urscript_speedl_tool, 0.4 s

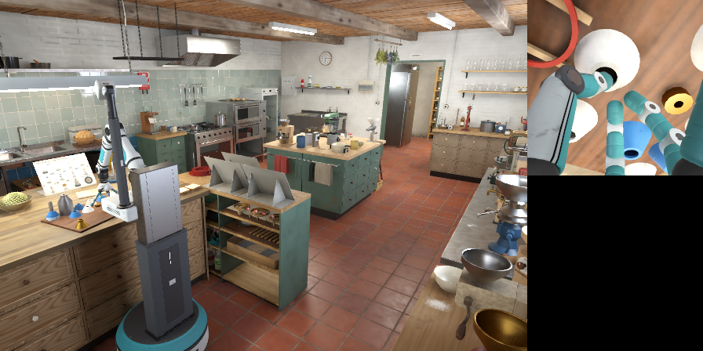R -1151 910 2314, 0 100 0, -66 0 75, 19, tips 0 -18 147, 113 -37 129, 10 14 146, -10 14 147, -112 -37 129. Base. Camera 975, 0 30 96, 100 0 0

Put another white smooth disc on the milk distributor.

speedl(in_tool([0.000, 0.000, 0.032, 0.00, 0.00, 0.00]), a=5)
rq_move(223)
set_thumb([0.000, 0.000, 0.000])
set_index([0.000, 0.000, 0.000])
set_middle([0.000, 0.000, 0.000])
set_ring([0.000, 0.000, 0.000])
set_little([0.000, 0.000, 0.000])
set_base([0.000, 0.000, 0.000])
